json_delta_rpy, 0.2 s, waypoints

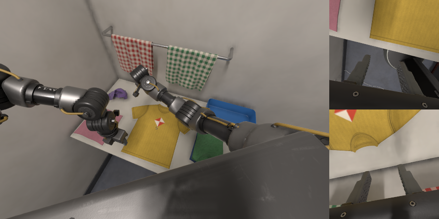R 670 -68 231, 30 -21 -93, 57 82 0, 53. L 377 144 232, 0 0 -100, -56 -83 0, 53. Base. Head -15 56. Camera 119 -19 819, 54 -14 -83, -26 -97 0

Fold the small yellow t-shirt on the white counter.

{"right": {"position": {"x": -0.4, "y": -0.1, "z": -0.6}, "rotation": {"roll": -0.1, "pitch": -0.1, "yaw": 0.0}, "grip": 0.45}, "left": {"position": {"x": -0.5, "y": -1.9, "z": 0.0}, "rotation": {"roll": 0.0, "pitch": 0.0, "yaw": -1.3}, "grip": 0.45}, "base": {"forward": 0.9, "left": 0.0, "turn_left": 0.0}, "head": {"pan": 0.1, "tilt": 0.0}}
